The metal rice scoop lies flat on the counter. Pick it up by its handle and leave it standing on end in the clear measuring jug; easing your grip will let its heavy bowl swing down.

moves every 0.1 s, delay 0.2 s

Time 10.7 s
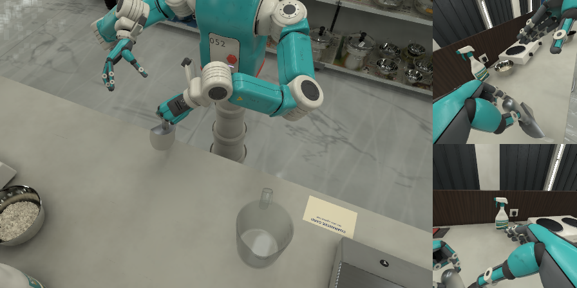C553 R454617382541562433417495445063t510492581i514569582m503570583r492570580l481569568e430631447 L473631373465582546579500561009t510483582i510457583m504470542r493472537l485473533e549625376

hold
L502499500
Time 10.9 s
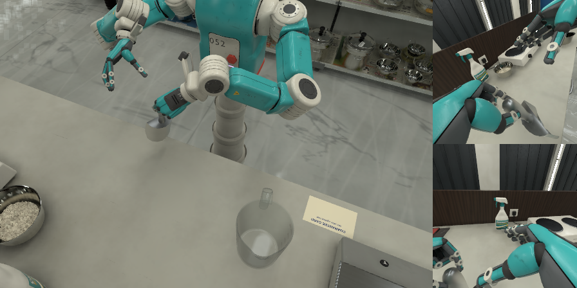C553 R454617382541562433417495445063t510492581i514569582m503570583r492570580l481569568e430631447 L472629374465582546579500561009t511483582i510457583m504470542r493472537l485473533e547624376

R502499501
L504495499500498500500t503481493i503520491r500499500
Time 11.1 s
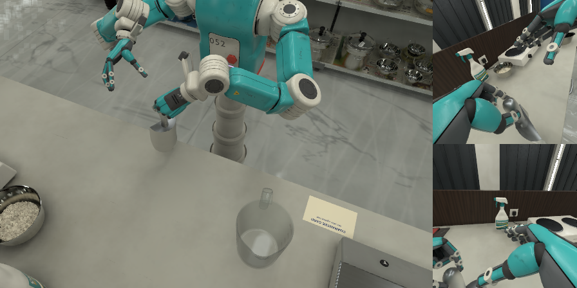C553 R454617382541562433417495445063t510492581i514569582m503570583r492570580l481569568e430631447 L472629374465582546579500561009t511483582i510457583m504470542r493472537l485473533e547624376

L510489495500494501500t503483495i503518493
L517482489500489502500t502485496i502516494
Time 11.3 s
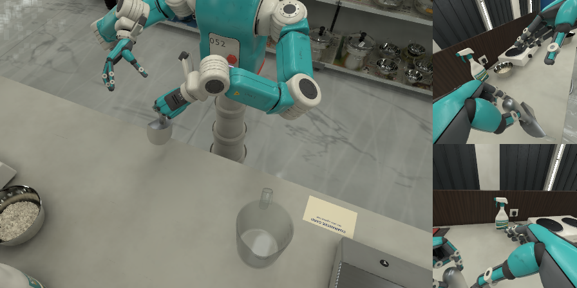C553 R454617382541562433417495445063t510492581i514569582m503570583r492570580l481569568e430631447 L472629374465582546579500561009t511483582i510457583m504470542r493472537l485473533e547624376

L522476484500485502500t502486496i502515495
L525471482500482502500t501487496i502514495
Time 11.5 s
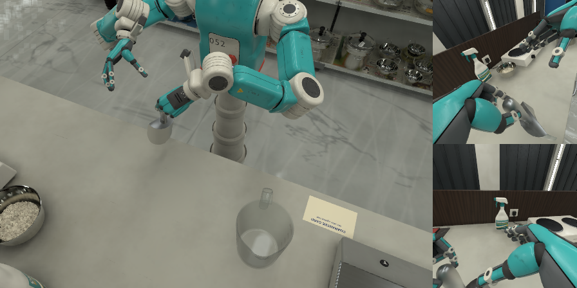C553 R454617382541562433417495445063t510492581i514569582m503570583r492570580l481569568e430630447 L474626372462581544576500565010t511484582i510457583m504470541r494471537l485473533e549623376

L526470481501481502500i502513496e517483500
L526470481501482502500t501488497e517482501
